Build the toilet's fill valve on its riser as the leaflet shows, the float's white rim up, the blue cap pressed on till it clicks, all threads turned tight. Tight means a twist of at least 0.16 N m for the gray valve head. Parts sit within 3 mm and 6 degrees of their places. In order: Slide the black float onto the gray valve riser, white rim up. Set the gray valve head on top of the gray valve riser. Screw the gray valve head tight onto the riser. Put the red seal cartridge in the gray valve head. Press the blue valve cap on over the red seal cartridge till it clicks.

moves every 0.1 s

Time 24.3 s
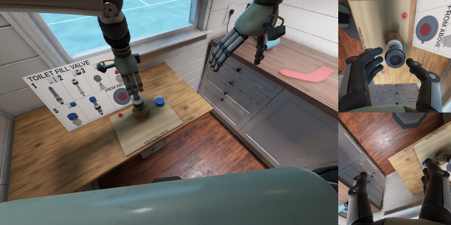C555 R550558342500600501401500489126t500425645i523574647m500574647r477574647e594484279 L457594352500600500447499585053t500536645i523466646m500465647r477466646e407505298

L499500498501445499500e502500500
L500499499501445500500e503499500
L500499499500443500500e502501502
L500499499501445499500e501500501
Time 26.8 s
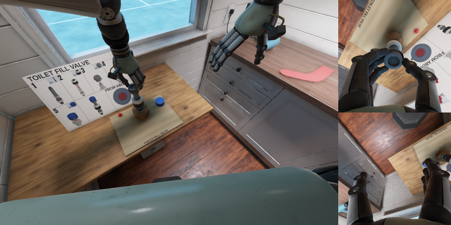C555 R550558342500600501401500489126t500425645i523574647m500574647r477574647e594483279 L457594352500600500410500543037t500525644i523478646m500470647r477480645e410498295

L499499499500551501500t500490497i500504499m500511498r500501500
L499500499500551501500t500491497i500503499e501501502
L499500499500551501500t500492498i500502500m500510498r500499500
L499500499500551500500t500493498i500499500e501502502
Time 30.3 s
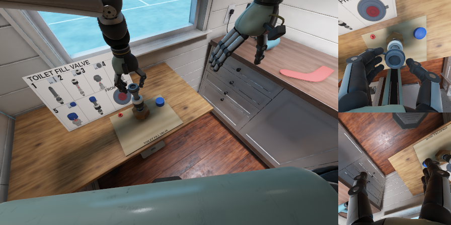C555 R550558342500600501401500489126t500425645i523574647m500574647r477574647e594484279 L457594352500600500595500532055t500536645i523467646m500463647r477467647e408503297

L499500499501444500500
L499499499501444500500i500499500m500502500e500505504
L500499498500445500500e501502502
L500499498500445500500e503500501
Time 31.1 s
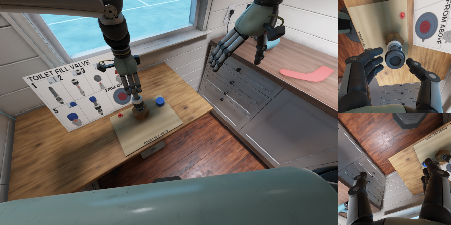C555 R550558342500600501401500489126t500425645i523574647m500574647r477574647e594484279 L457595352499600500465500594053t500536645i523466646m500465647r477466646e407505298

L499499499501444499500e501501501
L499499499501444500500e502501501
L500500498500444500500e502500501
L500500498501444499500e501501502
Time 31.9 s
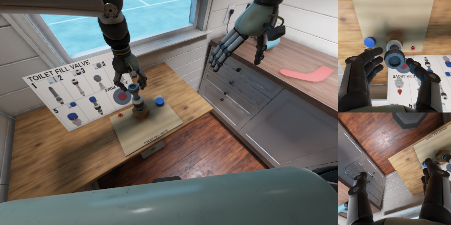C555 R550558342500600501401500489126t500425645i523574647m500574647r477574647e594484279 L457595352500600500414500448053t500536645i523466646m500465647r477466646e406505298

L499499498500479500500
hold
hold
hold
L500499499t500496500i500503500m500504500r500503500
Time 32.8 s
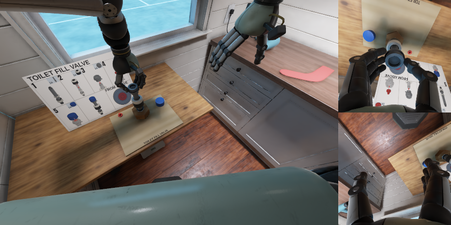C555 R550558342500600501401500489126t500425645i523574647m500574647r477574647e594483279 L457594352499600501424500435040t500529645i523474646m500472647r477473647e407504298

L499500499500527500500t500496499i500501500m500503499r500501500
L499500499500539500500t500488497i500505499m500508498r500505499e506492497
L499499499499547500500t500481494i500508498m500512497r500508498
L500499499499551500500t500483494i500507498r500507498
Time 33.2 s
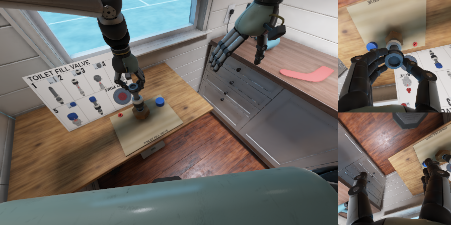C555 R550558342500600501401500489126t500425645i523574647m500574647r477574647e594484279 L457594352500600500403500475038t500527645i523476646m500471647r477476646e409501296

L501499499500551500500t500485496i500505499m500515497r500506499e509491496
L500499499500551501500t500488496i500502500m500513497r500504499e506494497
L500499498500552501500t500490497i500500501m500512497r500503499
L499499498500551500500t500491498i500499501m500511498r500502500e501500501
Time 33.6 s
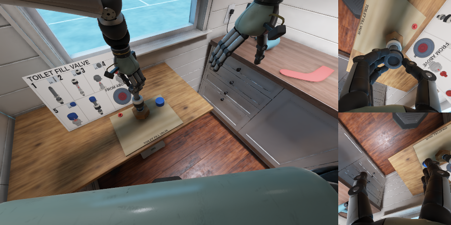C555 R550558342500600501401500489126t500425645i523574647m500574647r477574647e594483279 L457594352500600500420499560037t500525644i523481645m500470647r477479646e411498295

L499499499499550500500t500493498r500501500e501502502
L499500499499551501500t500494499i500499500m500510498e502502503
L499500499500551501500t500495499i500498500r500501500
L500499499500552500500r500500499e501501501
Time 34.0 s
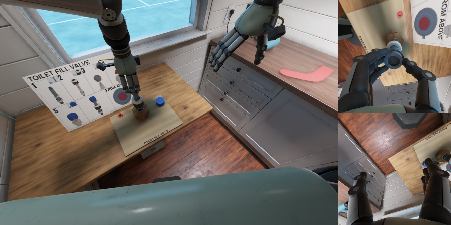C555 R550558342500600501401500489126t500425645i523574647m500574647r477574647e594484279 L457595352500600500484500599038t500526645i523480646m500470647r477479646e411498295

L500499498500551500500t500495499m500509498r500499500e500503502
L499500499500551500500t500495499m500510498e501502502
L499499499500551501500m500512497e502500501
L500499498500551501500r500501500e502501502
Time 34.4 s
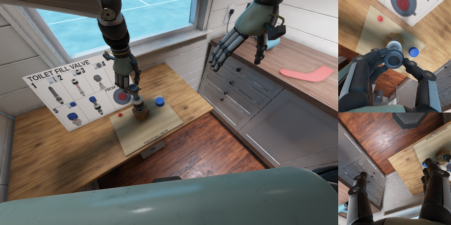C555 R550558342500600501401500489126t500425645i523574647m500574647r477574647e594484279 L457594352500600501558500581038t500526645i523479646m500470647r477478646e411498295

L500500498499551500500m500511498
L499500499499551500500m500510498e501501502
L499499499500552500500e501502502
L499499499500552501500e501502502
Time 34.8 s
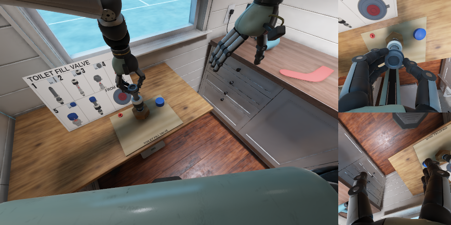C555 R550558343500600501401500489126t500425645i523574647m500574647r477574647e594484279 L457595352500600500599500516038t500527645i523479646m500471647r477479646e410498295

L499499499500551501500
L500499499499551500500
L500499498499549500500
L500499498500542501500
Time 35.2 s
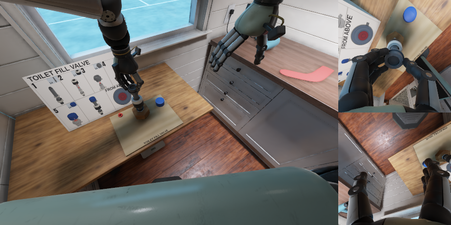C555 R550558342500600501401500489126t500425645i523574647m500574647r477574647e594484279 L457595352500600500587500450038t500527645i523479646m500471647r477479646e413495293

L499499499500533501500
L499499499500519500500
hold
L499499499500501500500
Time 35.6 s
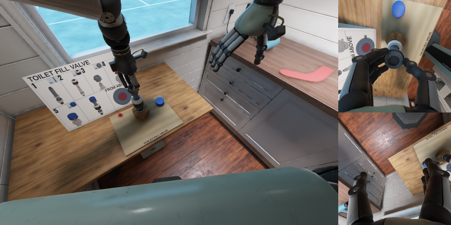C555 R550558343500600501401500489126t500425645i523574647m500574647r477574647e594484279 L457595352500600500560500420038t500527645i523479646m500471647r477479646e414494292

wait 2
Lt500496499m500507498
Lt500499500m500503500
Lt500501500m500499500r500499500
L500499499501498500500i500499500
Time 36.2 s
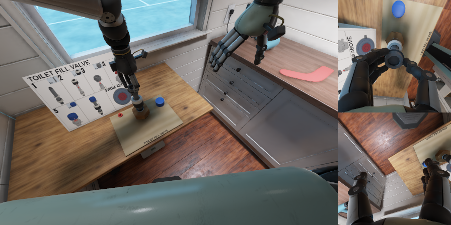C555 R550558342500600501401500489126t500425645i523574647m500574647r477574647e594484279 L457595352499600500560500420040t500527645i523479646m500470648r477479646e415494292

L500499499501486500500t500501500i500498500m500499500r500498500
L499500498500471499500t500501500m500499500r500498500
L499500498500457499500t500503500i500496500m500497500r500496500
L499500499501449500500t500508499i500492500m500494499r500492500
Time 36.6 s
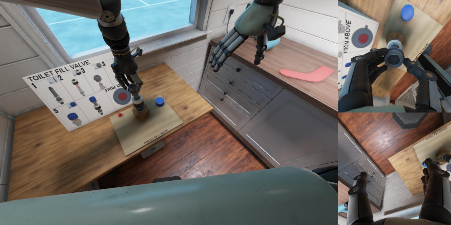C555 R550558343500600501401500489126t500425645i523574647m500574647r477574647e594484279 L457595352500600500587500451043t500529645i523476646m500468648r477476646e412496294

L499499499501446500500t500508499i500490500m500494499r500490500
L500499499501445500500t500506500i500492501m500497500r500492501
L500499498500444500500i500495501m500500499
L500500498500444499500m500502500
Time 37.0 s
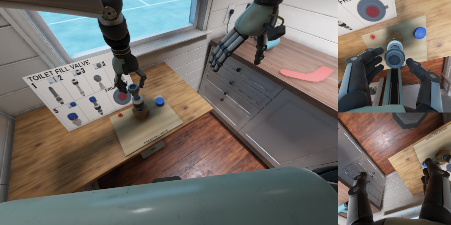C555 R550558342500600501401500489126t500425645i523574647m500574647r477574647e594484279 L457595352499600500595500532055t500536645i523467646m500463647r477467647e408502297

L500500499501445499500r500499500
L499500499501445500500i500499500e499507504
L499499498500445500500e503500501
L500499498501444500500e503500501
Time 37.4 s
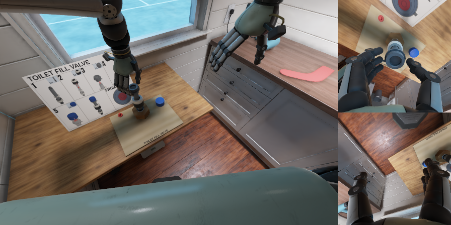C555 R550558342500600501401500489126t500425645i523574647m500574647r477574647e594483279 L457595352500600500539500592054t500537645i523466647m500465647r477466647e407504298

L500499499501445500500e502500501
L500499499501445500500
L500499499501445499500e502501502
L499500499501444499500e501500501
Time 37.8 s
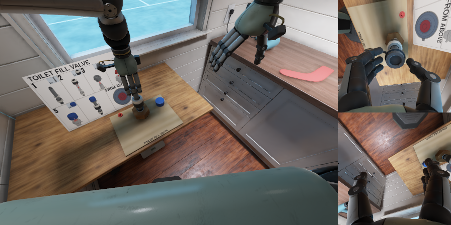C555 R550558342500600501401500489126t500425645i523574647m500574647r477574647e594484279 L457595352499600501466499594054t500537645i523466647m500465647r477466647e406505298

L499499499501445500500e503499500
L499499499500444499500e502502502
L500499498500445499500e502499501
L500500498501445500500
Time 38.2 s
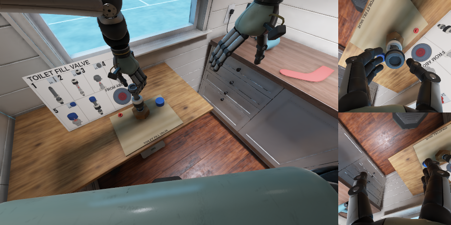C555 R550558342500600501401500489126t500425645i523574647m500574647r477574647e594484279 L457595352500600500403500526054t500537645i523466647m500465647r477466647e407505298

L500500499501445500500e502501501
L499499499501446499500e502500500
L499498499501453500500
L499499498500463500500e502499500
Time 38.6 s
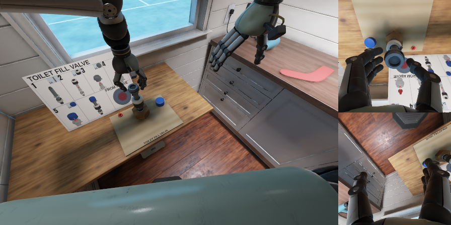C555 R550558342500600501401500489126t500425645i523574647m500574647r477574647e594483279 L457594352499600501414500450054t500537645i523466647m500465647r477466647e406505299

L500500499500480499500
L500499499
L499499499500499500500
hold
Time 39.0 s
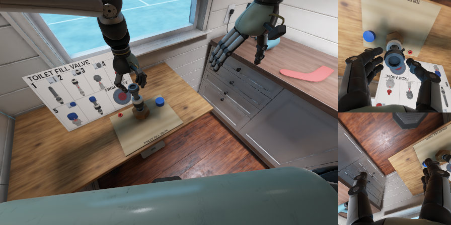C555 R550558342500600501401500489126t500425645i523574647m500574647r477574647e594483279 L457594352500600500424500435054t500537645i523466647m500465647r477466647e407504298

Lt500498500i500502500m500502500r500502500
L500500498t500495500i500505500m500505500r500505500
L501500499t500491500i500509500m500509500r500509500
L500500499501501500500t500489500i500511500m500511500r500511500
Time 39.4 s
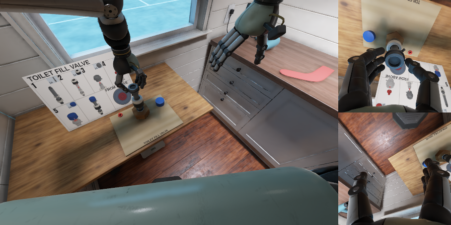C555 R550558342500600501401500489126t500425645i523574647m500574647r477574647e594483279 L457595352500600500424500435043t500531645i523471647m500471647r477472647e407504298

L500500499500503500500t500494500i500503500m500504500r500503500
L499499499500515500500t500493498i500503499m500504499r500502499e504496499
L499500499500529500500t500486495i500505498m500509497r500505498
L500500499500541500500t500478492i500510497m500514496r500510497
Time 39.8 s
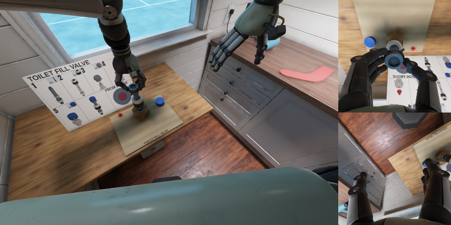C555 R550558342500600501401500489126t500425645i523574647m500574647r477574647e594483279 L457595352500600500408500462038t500526644i523478645m500471647r477477645e408503298

L500499499499550500500t500480493e509490496
L499499498499554501500t500480493i500508498m500520495r500509498
L500499498500555501500
L499499499500554501500r500507498e504497499
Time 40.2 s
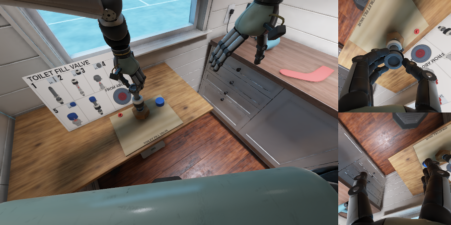C555 R550558342500600501401500489126t500425645i523574647m500574647r477574647e594483279 L457595352500600500409500541037t500525644i523480645m500471647r477480645e410498295

L499499499500554501500e501501502
L499499499500554500500
L499499499500555500500e502500501
L499499499500555501500e503501502
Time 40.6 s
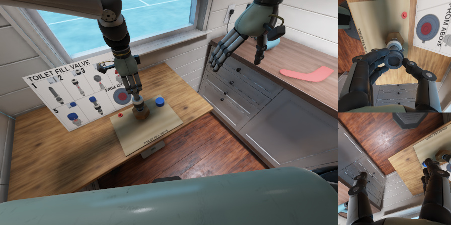C555 R550558343500600501401500489126t500425645i523574647m500574647r477574647e594484279 L457595352500600500469500595037t500525644i523480645m500471647r477480645e411498295

L500499499500555501500e503501502
L500499499500554501500e503500501
L500499499500555500500i500503499m500521494r500507498e500502502
L500499499500555500500
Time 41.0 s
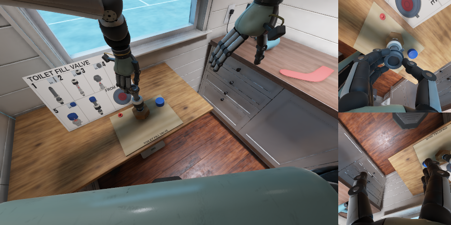C555 R550558342500600501401500489126t500425645i523574647m500574647r477574647e594484279 L457595352500600500550500587037t500525644i523483644m500471647r477480645e411499295

L499499499500552500500e501501501
L500499499500544500500
L500499499500535500500e501500500
L500499499500531500500e498504502
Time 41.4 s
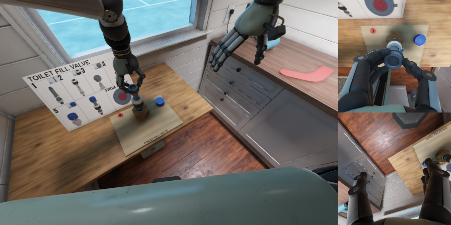C555 R550558342500600501401500489126t500425645i523574647m500574647r477574647e594484279 L457595352499600500589500546037t500525644i523483644m500471647r477480645e412498295

L499499499500529500500
L499499499500529500500
L500499498500530500500e500500501
L500499498500530500500e497504503
